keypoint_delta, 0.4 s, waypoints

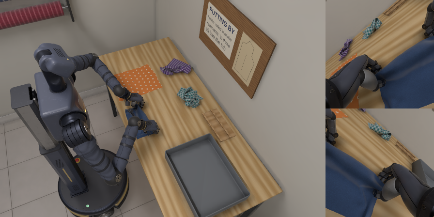R -66 1398 898, -3 100 5, 88 0 48, 31, tips 15 21 125, 21 67 125, 4 66 125, -12 69 122, -27 69 110. L -151 1398 1080, 2 100 -6, -92 -1 -40, 19, tips 15 -27 125, 21 -61 126, 4 -61 125, -12 -61 122, -27 -57 109. Base. Camera 1414, 1 79 61, 100 -1 0

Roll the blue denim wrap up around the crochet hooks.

R500500500515500508485500492t500510500i500492500m500492500r500490500l500491500 L500500500515500507485500493t500491500i500510500m500508500r500510500l500508500 B500500500
